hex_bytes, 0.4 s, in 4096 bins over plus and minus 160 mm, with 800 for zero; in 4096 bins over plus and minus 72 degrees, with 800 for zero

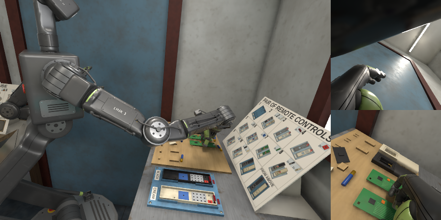R 212 413 730, -18 98 2, 9 0 100, 29, tips 16 16 107, 16 77 107, 6 43 74, -10 40 66, -21 39 60. L -366 172 928, 82 -49 29, 50 86 6, 96, tips 15 12 123, 21 -106 124, 4 -106 125, -13 -107 122, -28 -104 102. Base. Camera 435, 3 33 94, 100 -8 0

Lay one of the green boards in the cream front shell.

7ED7FD878800800800B11800800800800800800800800800800800800800800800800800800800800800000800800800800800800800800800800800800800800800800800800
